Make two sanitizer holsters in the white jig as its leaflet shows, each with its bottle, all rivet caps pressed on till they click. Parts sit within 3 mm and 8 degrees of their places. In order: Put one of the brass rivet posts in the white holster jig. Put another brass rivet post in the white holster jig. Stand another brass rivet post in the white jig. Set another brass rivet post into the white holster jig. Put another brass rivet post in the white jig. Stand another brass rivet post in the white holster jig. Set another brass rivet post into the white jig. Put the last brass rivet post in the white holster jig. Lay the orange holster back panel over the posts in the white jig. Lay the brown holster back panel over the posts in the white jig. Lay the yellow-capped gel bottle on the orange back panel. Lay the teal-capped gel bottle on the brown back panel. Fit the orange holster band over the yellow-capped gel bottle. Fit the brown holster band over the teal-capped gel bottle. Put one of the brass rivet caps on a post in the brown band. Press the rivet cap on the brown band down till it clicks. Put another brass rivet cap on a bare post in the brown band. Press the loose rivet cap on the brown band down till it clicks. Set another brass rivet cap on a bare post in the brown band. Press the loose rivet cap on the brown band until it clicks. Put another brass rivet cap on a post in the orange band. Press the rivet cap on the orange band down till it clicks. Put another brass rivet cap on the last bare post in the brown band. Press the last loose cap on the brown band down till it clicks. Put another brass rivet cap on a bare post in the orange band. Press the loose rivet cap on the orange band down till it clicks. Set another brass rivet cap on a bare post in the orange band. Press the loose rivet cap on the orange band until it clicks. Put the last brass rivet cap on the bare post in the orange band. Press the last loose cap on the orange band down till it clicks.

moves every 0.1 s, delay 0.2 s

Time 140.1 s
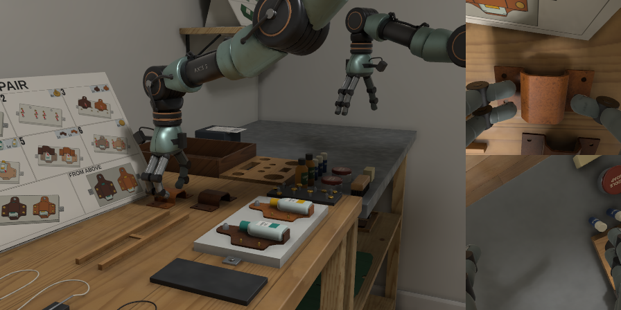C513 R587544590500600500422500437126t500425646i512574647m488574647e637501529 L466578498501600500545500589051t500534631i512467633m488467633e524491451

hold
hold
hold
Lt500494498i500505498m500504498
hold
Lm500504499
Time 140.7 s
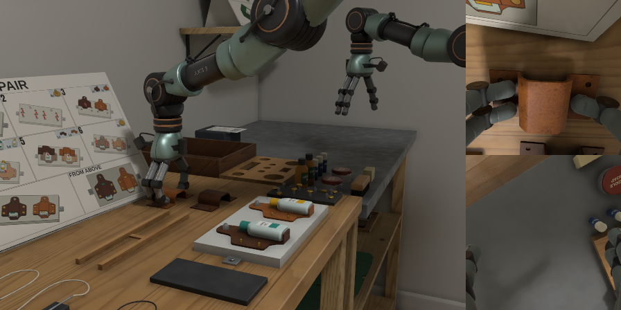C513 R587544589500600500422500437126t500425646i512574647m488574647e637501529 L466581498500600500545500589050t500534631i512467632m488467633e523490452

Lt500500499i500504499m500504499
L501498499t500498499i500506499m500505499
Lt500496498i500507498m500506498
L501497499i500505499m500505499
L501495499t500495499
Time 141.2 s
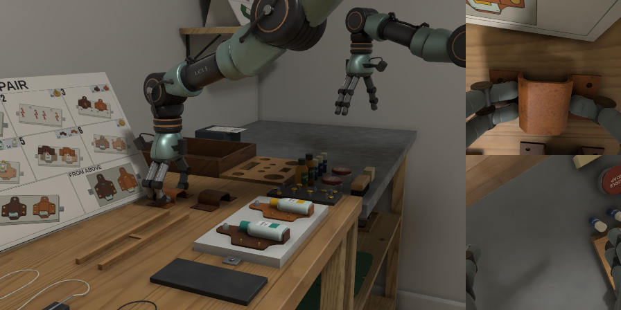C513 R587544589500600500422500437126t500425646i512574647m488574647e637501529 L466581498500600500545500589043t500531630i512471631m488471631e523490453

L501490499
L502483499
L505476497
L509472495
L517475491
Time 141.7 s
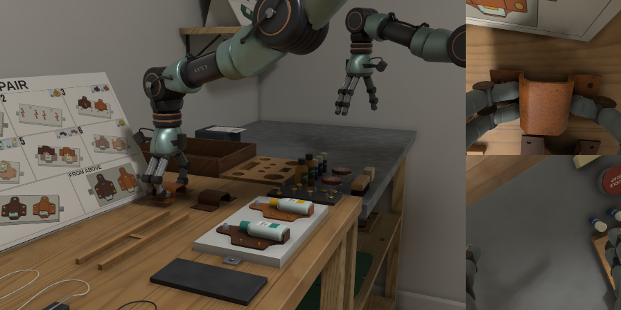C513 R587544590500600500422500437126t500425646i512574647m488574647e637501529 L466577498500600500545500589042t500531630i512472631m488472631e524492450

L528484485
L538492481500499500500
L544496478
L548498477
L547499477
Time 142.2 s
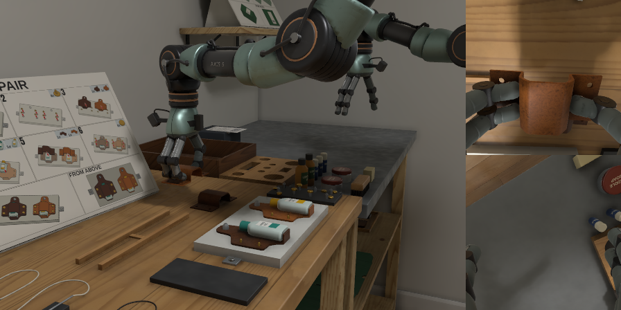C513 R587544589500600500422500437126t500425646i512574647m488574647e637501529 L477567492500600500544500590042t500531630i512472631m488472631e534502436

L547499477
L546499477
L546500478
L547500477
L546500477500499499500
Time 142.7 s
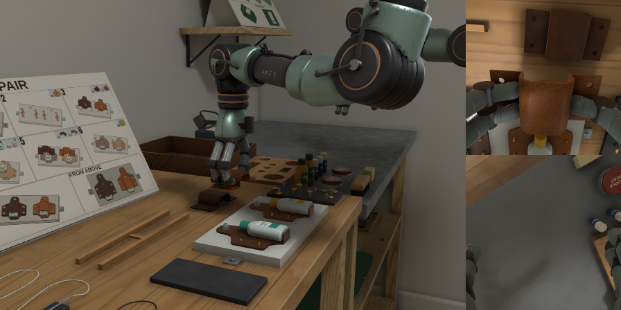C513 R587544589500600500422500437126t500425646i512574647m488574647e637501529 L502567480500600500544500590042t500531630i512472631m488472631e552510418

L542500479
L533502484
L522506489
L511506494
L505503498
